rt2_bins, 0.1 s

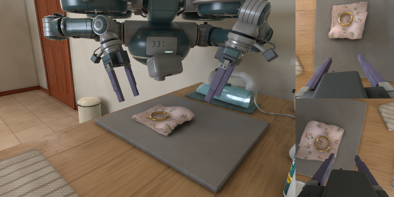R 331 -120 120, 26 34 -91, 81 -59 1, 63. L 394 131 144, -10 -27 -96, -80 59 -8, 80. Camera 922 -82 318, -94 4 -33, 3 100 2

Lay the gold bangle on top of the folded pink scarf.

0 128 127 128 128 128 128 0 128 128 128 128 128 128 1
